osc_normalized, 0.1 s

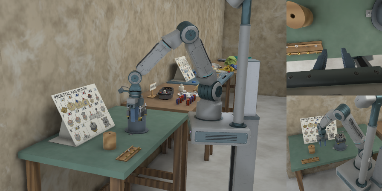R 473 163 965, 1 0 -100, -31 -95 0, 35. Base. Camera 305 1854 1450, 7 -98 -21, -100 -7 1

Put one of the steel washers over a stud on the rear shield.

[-0.005, 0.128, -0.103, 0.000, 0.000, 0.000, 0.37, 0.000, 0.000, 0.000]
